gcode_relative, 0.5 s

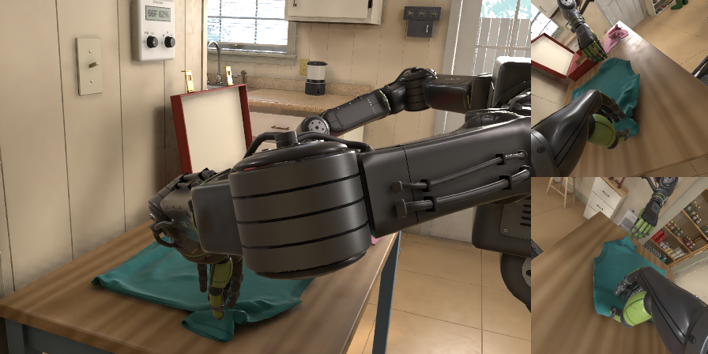R 439 -152 60, 0 3 -100, 8 100 3, 22, tips 15 28 124, 21 65 125, 4 66 125, -12 66 121, -27 68 109. L 433 182 57, 0 -3 -100, -9 100 -3, 19, tips 15 -30 125, 21 -64 125, 4 -63 126, -13 -64 121, -27 -66 109. Base. Camera 123 806 461, 36 -89 -27, -92 -38 4

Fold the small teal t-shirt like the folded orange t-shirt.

T1 G91 G1 X-7.3 Y13.1 Z-14.4 A0.0 B0.0 C0.0 S22.5
T2 G91 G1 X3.0 Y-2.9 Z-17.6 A0.0 B0.0 C0.0 S19.7
T2 M100 (middle) 0.0 -1.2 -0.2
